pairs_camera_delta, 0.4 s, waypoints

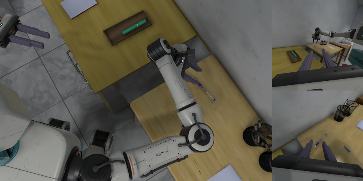R 241 -58 960, 65 29 70, -26 95 -15, 43. L -344 -187 892, 97 25 1, -20 82 -54, 42. Camera 1022, 0 -24 -97

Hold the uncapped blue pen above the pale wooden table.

R: position x=+21 y=+10 z=+47 rotation rx=-5.0 ry=+2.6 rz=+13.8 | L: position x=+0 y=+0 z=+1 rotation rx=-0.1 ry=+0.1 rz=+0.1
